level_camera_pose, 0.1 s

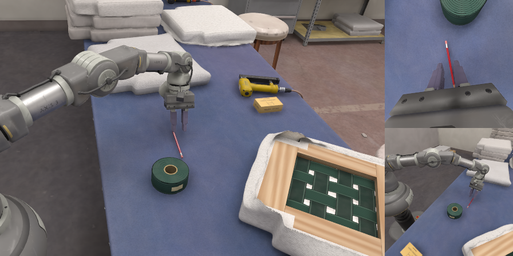R 31 722 943, 8 95 -31, -97 0 -25, 26. Camera 799, 7 61 79, 99 -11 0
R508681486508595469403500475026

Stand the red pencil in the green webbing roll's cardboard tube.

R508691486508595469403500476026
